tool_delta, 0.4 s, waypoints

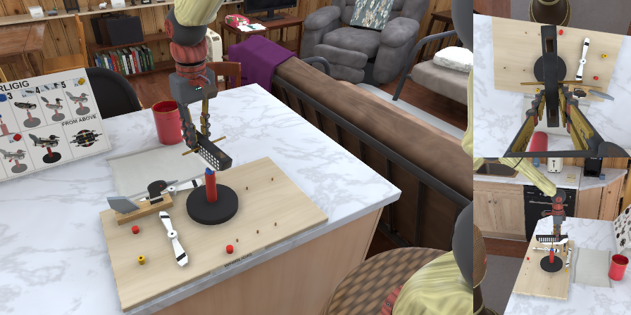R -104 457 679, 0 100 1, -80 0 -60, 25. Base. Camera 692, -1 60 80, 100 2 0

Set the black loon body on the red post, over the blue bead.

R501493505500501500475 B500500500
